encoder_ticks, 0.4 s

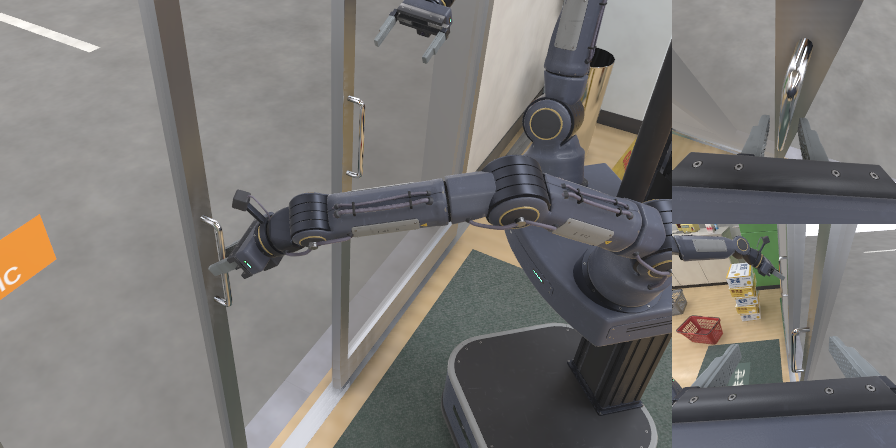R joints 44 -11 -6 106 52 80 70, 368 -355 1137, 68 59 -43, 67 -74 4, 110. L joints -10 65 -2 39 9 34 145, 809 42 967, 65 -41 -64, -53 -85 0, 35. Torso joints 460. Camera 803 920 1789, -17 -74 -65, -98 22 0
2549,1921,1979,3257,2640,2954,2844,110,1935,2788,2022,2489,2145,2440,3696,35,460

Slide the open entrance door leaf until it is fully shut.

2548,1921,1979,3257,2640,2954,2844,110,1932,2786,2016,2493,2145,2435,3704,0,460
